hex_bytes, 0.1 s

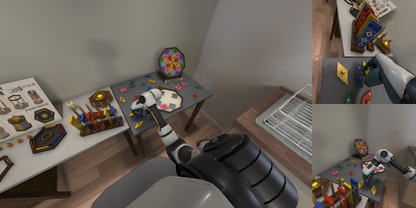R -114 611 417, -3 100 0, -99 -3 14, 1, tips 15 36 124, 16 59 125, 7 44 67, -9 40 59, -21 40 54. Base. Camera 1433, 2 76 65, 100 -2 0

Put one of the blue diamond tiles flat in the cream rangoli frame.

7D07AD77F8038037E5FFF8008008008008008008018027E97F480C7F87FC80A7F3800800800
